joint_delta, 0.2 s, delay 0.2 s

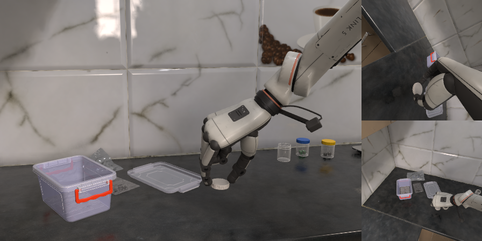R joints -26 4 130 60 37 -144, 464 322 80, 36 8 -93, -12 99 4, 22, tips 21 35 177, 21 95 178, 9 62 98, -14 58 87, -30 57 79. Torso joints 502. Camera -310 578 395, 96 -20 -22, -21 -98 0

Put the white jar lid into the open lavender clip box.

R431556307223571891485t500505499i500495499m500500500r500500500l500500500
